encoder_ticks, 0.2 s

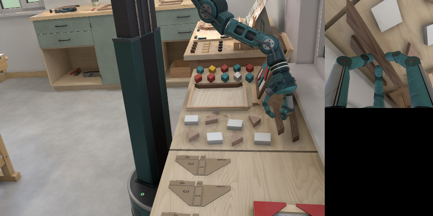R joints 9 32 39 -31 -39 -131, 575 -118 72, 0 0 -100, -77 63 0, 26, tips 0 -21 151, 21 12 152, -16 9 151. Torso joints 799. Base. Camera 839 -1175 635, -54 73 -43, 83 55 -11
2156,2413,2487,1697,1607,554,26,0,-21,151,21,12,152,-16,9,151,799,0,0,2048

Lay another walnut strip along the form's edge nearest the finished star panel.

2137,2378,2569,1669,1518,630,11,0,-18,150,11,6,148,-11,6,148,799,0,0,2048
